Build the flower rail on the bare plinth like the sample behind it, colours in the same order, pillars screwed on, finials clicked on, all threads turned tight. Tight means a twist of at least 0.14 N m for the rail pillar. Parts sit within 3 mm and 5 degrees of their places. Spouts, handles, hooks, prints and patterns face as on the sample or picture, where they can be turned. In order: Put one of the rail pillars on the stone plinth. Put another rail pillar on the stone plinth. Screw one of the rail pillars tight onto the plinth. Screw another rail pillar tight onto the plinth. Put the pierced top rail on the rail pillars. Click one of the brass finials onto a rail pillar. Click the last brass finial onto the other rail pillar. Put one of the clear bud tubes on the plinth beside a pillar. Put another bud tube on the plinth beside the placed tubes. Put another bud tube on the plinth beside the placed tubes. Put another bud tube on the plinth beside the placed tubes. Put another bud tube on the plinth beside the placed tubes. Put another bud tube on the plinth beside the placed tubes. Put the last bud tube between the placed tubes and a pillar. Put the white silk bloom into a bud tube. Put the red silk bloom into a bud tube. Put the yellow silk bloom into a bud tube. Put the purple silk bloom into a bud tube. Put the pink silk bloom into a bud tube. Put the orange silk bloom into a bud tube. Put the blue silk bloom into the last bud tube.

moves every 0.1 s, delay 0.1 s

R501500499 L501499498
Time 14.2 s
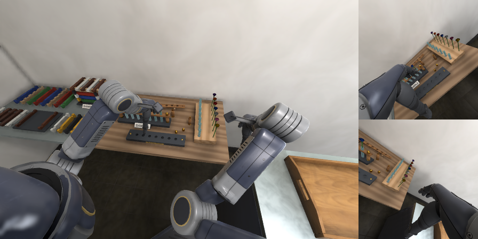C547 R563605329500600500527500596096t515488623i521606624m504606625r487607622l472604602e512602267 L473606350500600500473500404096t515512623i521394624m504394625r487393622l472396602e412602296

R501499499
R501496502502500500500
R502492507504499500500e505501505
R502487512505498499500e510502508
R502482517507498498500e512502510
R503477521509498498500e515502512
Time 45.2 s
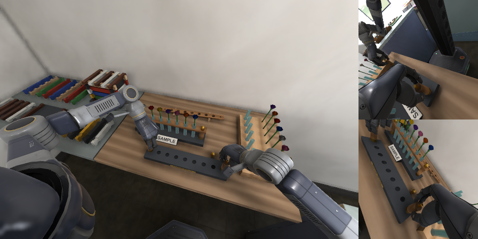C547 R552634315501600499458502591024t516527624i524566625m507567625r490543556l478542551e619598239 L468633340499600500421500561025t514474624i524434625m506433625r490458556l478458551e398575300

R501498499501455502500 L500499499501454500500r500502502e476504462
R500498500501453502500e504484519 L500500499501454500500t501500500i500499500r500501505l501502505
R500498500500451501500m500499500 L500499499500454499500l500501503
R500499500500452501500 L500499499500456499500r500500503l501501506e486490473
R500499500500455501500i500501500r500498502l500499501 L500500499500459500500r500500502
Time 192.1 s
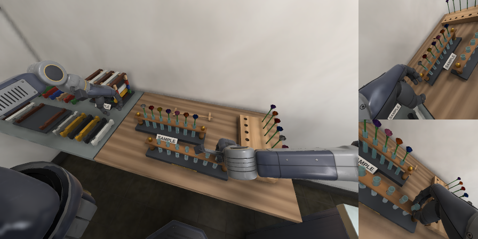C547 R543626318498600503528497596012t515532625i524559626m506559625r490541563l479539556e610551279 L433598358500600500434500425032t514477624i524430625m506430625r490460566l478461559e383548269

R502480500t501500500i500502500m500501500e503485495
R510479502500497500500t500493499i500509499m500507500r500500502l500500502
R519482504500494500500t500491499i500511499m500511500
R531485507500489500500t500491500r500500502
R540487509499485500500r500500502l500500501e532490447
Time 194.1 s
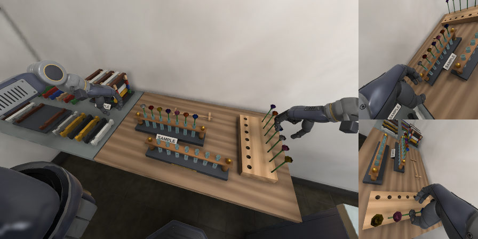C547 R608603334500600500432500573039t515519625i523574625m506573625r490540566l479539559e631557241 L433598358500600500434500424032t514477624i524430625m506430625r490460566l478461559e382548269

R502499500500499499500
hold
hold
hold
R500504499
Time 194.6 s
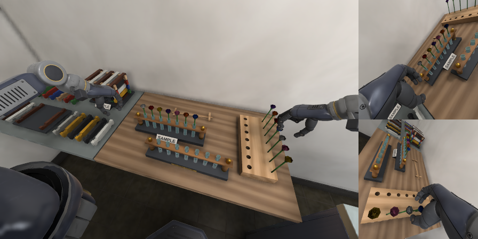C547 R609602335500600500430500572039t515519625i523574625m506573625r490540566l479539559e631557241 L433598358500600500434500425032t514477624i524430625m506430625r490460566l478461559e383548269

R500509499
R500514499
R500517499
R500517499
R500514499t500505500i500497500m500496500
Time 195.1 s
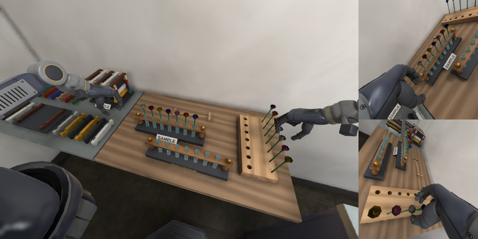C547 R609609335500600500431500572039t515519625i523574625m506573625r490540566l479539559e630562241 L433598358500600500434500424032t514477624i524430625m506430625r490460566l478461559e382548269

R500510499t500506500i500496500e500502500
R500507499i500496500m500496500
R500503499t500505500i500496500m500496500
Rt500504500i500496500m500496500
Rt500504500i500496500m500496500
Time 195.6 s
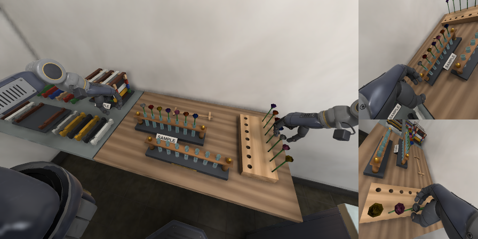C547 R609612335500600500430500572026t515527625i523568625m506568625r490540566l479539559e630561241 L433596358500600500434500424032t514477624i524430625m506430625r490460566l478461559e383547269

Rt500502500i500496500m500496500
Ri500501500m501500500
Ri500501500m500501500r500500499
R500498499t500502499l500500499
R500489499
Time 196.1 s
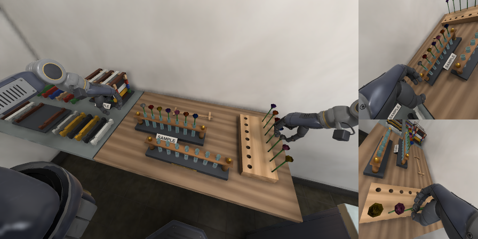C547 R609613335500600500431500572024t515528625i523567625m507566625r490540566l479539559e630562241 L433597358500600500434500424032t514477624i524430625m506430625r490460566l478461559e383547269

R499479499i500499500m500498500r500500499
R497474499
R492476499
R480481500t500502500m500499500e499485504
R468486500e499487504
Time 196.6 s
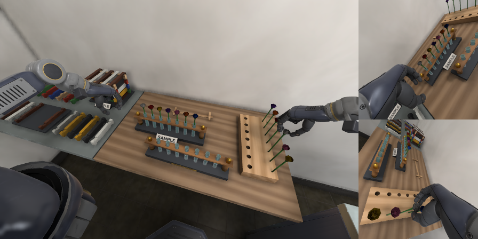C547 R608603335500600500431500572023t515528624i524567625m506566626r490540565l479539558e631557241 L433597358500600500434500424032t514477624i524430625m506430625r490460566l478461559e383547269

R457487501e498489507
R450487501e497487510
R446488501m500499499e495484514
R446486501e493482518
R447487500e491483521
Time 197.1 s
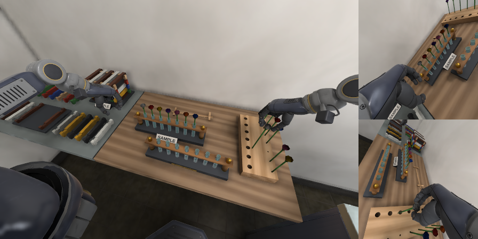C547 R581595336501600500431501572023t515528624i524567625m506566625r490540565l479539558e628547248 L433597358500600500434500425032t514477624i524430625m506430625r490460566l478461559e383547269

R447487500e490490524
R447488500e489497527
R447487501e486491528
R447488500e483493531
R446489500e480496533
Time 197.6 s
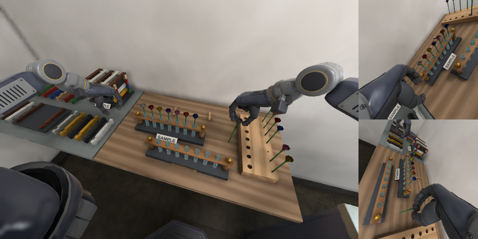C547 R555589336500600500430501572023t515528624i524567625m506566625r490540565l479539558e623542259 L433597358500600500434500424032t514477624i524430625m506430625r490460566l478461559e383547269

R446489500e476491533
R447489500e473486531
R447490501e469486531
R447491501i500499500e466486529
R447491501e464487527
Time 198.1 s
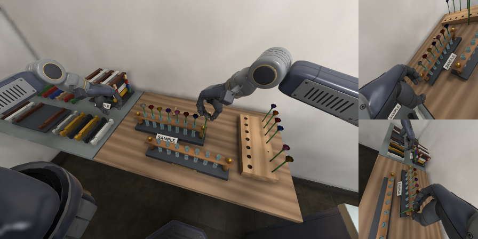C547 R522583337501600499430501572023t515528624i524567625m506566625r490540565l479539558e605535280 L433597358500600500434500424032t514477624i524430625m506430625r490460566l478461559e383547269

R447492500501500501500
R447493500e459503528
R447495501e456507527
R451498501e457503521
R458499501e462498514
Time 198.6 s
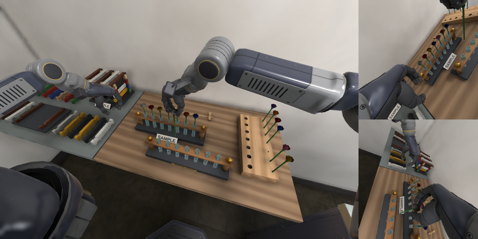C547 R493580338500600500430500572023t515528624i524567626m506566625r490540565l479539558e583534293 L433597358500600500434500424032t514477624i524430625m506430625r490460566l478461559e383547269

R469501500
R479502499
R490502499
hold
hold
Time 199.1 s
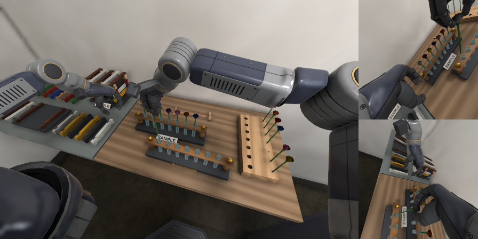C547 R480581339500600500431500572023t515528624i524567626m506566625r490540565l479539558e574534296 L433597358500600500434500425032t514477624i524430625m506430625r490460566l478461559e383547269

hold
hold
R502500498499500500500
R502502497498500500500
R502505498498500500500
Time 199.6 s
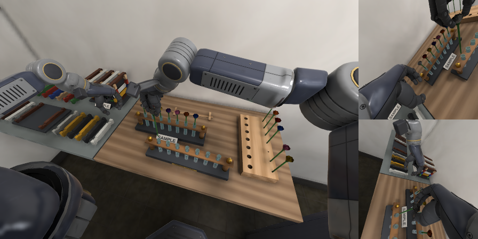C547 R480581339500600499430501572023t515528624i524567626m506566625r490540565l479539558e574534296 L433597358500600500434500424032t514477624i524430625m506430625r490460566l478461559e383547269

R502507498
R502507498499500500500
R501506498
R501509499
R501513498
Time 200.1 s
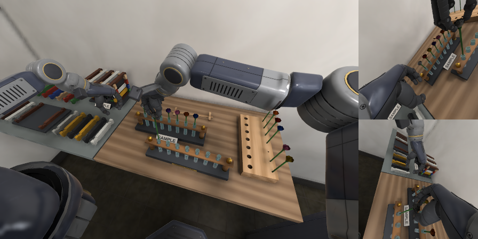C547 R481586338500600497430502572023t515528624i524567626m506566625r490540565l479539558e574537297 L433597358500600500434500424032t514477624i524430625m506430625r490460566l478461559e383547269

R501519499
R500524499e497508503
R499528499500500499500
R499529499500500498500
R499529499
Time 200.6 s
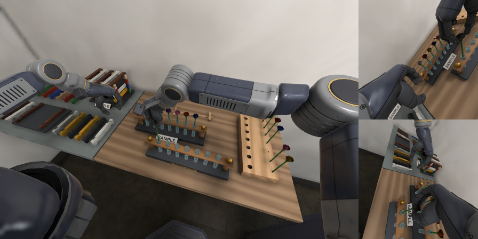C547 R480599339502600497431504572023t515528624i524567626m506566625r490540565l479539558e573542298 L433597358500600500434500425032t514477624i524430625m506430625r490460566l478461559e383547269

R499525499500500499500
R500518499e496507502
R500512499e497503501
R500507499500500500500
R500504499
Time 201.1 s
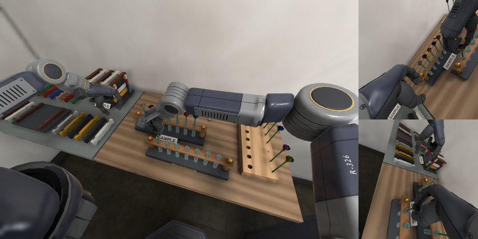C547 R480609339503600496431505572023t515528624i524567626m506566625r490540565l479539558e572546299 L433597358500600500434500425032t514477624i524430625m506430625r490460566l478461559e383547269

hold
R501500499
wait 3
Rt500501500m500500501
Rm500499500
Rt500499500i500501500m500501500
Rt500498500i500503500m500502499
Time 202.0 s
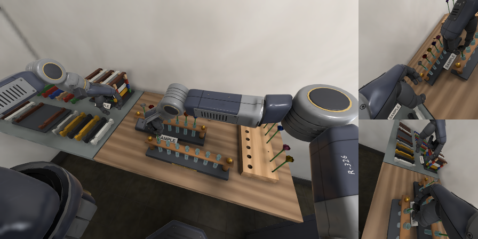C547 R480609339503600496431505572024t515528625i524567626m506566626r490540565l479539558e572546299 L433597358500600500434500425032t514477624i524430625m506430625r490460566l478461559e383547269

Rt500496500i500504500m500504500
Rt500493500i500506500m500506500
Rt500493500i500506500m500507500r500500501l500500501
Ri500504500
hold
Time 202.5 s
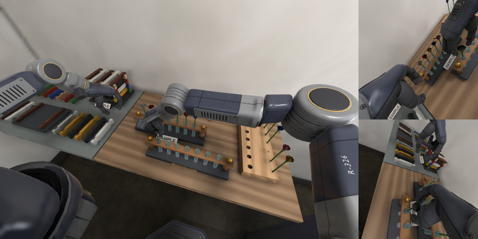C547 R480609339503600496431505572038t515521625i524574626m506573625r490540565l479539559e572546299 L433597358500600500434500425032t514477624i524430625m506430625r490460566l478461559e383547269

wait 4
R501498499
R501495499
R501487499
R502479498
R508479500
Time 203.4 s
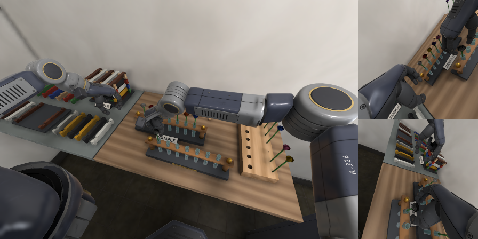C547 R480605339503600496431505572041t515519625i524575626m506575625r490540566l479539559e572544299 L433597358500600500434500425032t514477624i524430625m506430625r490460566l478461559e383547269

R517483501
R531489504e525494492
R543493506i500499500m500499500e533496489
R551497507e538501486
R554498506e540505483
